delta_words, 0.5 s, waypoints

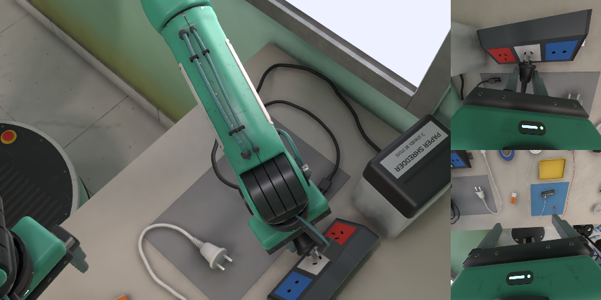R -193 583 129, 0 100 0, -59 0 -81, 110. L 128 828 294, 29 96 1, -82 25 -51, 29. Camera 886, 1 88 48, 100 -1 0

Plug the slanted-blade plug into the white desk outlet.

R right 1 down 1 near 1 tipaway 0 L right 6 up 3 near 12 tipnear 1 close 29
